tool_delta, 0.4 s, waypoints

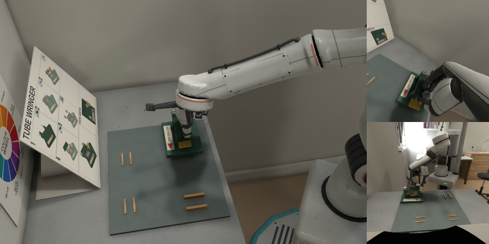R -6 819 775, 1 100 0, -4 0 100, 30, tips 21 41 177, 34 91 178, 9 92 178, -14 57 94, -31 55 84. Base. Camera 934, -1 72 70, 100 2 0

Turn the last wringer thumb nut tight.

R497499499500500427501t500500500m500500500r500500500l501499499 B500500500
